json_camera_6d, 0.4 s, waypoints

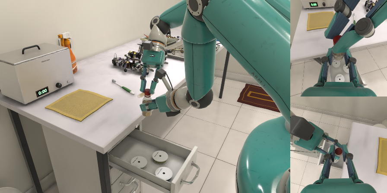R 9 -27 774, -19 97 -14, -96 -16 25, 20. L 12 31 805, -59 14 79, 73 -32 60, 33. Camera 724, 0 -88 -47
{"right": {"position": [0.009, -0.027, 0.774], "rotation": [-0.218, -0.177, -0.960, -0.957, -0.155, 0.246], "gripper": 0.020}, "left": {"position": [0.012, 0.031, 0.805], "rotation": [-0.343, -0.935, -0.087, 0.731, -0.324, 0.601], "gripper": 0.033}}

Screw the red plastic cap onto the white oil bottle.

{"right": {"position": [0.009, -0.024, 0.776], "rotation": [-0.213, -0.179, -0.960, -0.957, -0.162, 0.243], "gripper": 0.012}, "left": {"position": [0.012, 0.030, 0.804], "rotation": [-0.337, -0.938, -0.087, 0.731, -0.318, 0.604], "gripper": 0.023}}
